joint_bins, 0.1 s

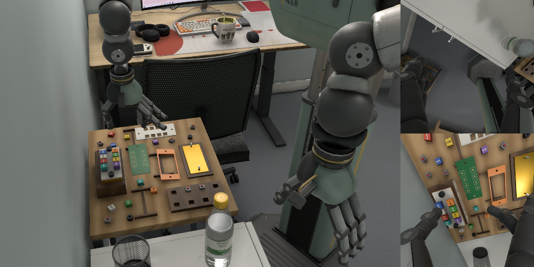R joints 103 45 -126 105 -64 2 7, 488 -289 975, -4 -4 -100, -77 64 1, 75, tips 0 -52 145, 23 98 133, 0 40 143, -23 98 133. L joints -50 133 39 114 -61 16 -120, 484 308 1095, 0 0 -100, 0 -100 0, 126, tips 0 76 145, 23 -74 147, 0 -74 147, -23 -74 147. Torso joints 866. Camera 935 525 1629, -53 -60 -60, -76 65 1

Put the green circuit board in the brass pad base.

120 136 132 130 127 120 106 130 128 130 126 128 128 128 128 126 125 128 128 128 128 128 128 128 128 128 128 255 128 128 128 128 128 128 128 128 128 128 128 128 128
